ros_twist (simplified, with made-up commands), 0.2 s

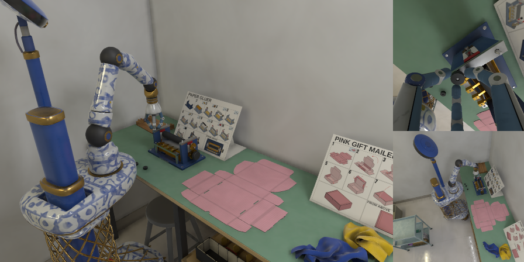R 475 33 150, -1 0 -100, 16 -99 0, 29, tips 0 -23 146, 19 9 145, -22 8 146. Base. Camera -823 -1084 915, 76 49 -43, 52 -85 -6

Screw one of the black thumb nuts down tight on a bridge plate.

twist: {linear: {x: 0.000, y: 0.000, z: 0.000}, angular: {x: 0.00, y: 0.00, z: 0.00}}
gripper: {position: 0.039}
thumb: {thumb_x: 0.000, thumb_y: 0.001, thumb_z: 0.006}
index: {index_x: -0.001, index_y: 0.005, index_z: 0.006}
middle: {middle_x: 0.001, middle_y: 0.007, middle_z: 0.002}
cmd_vel: {linear: {x: 0.000, y: 0.000}, angular: {z: 0.00}}
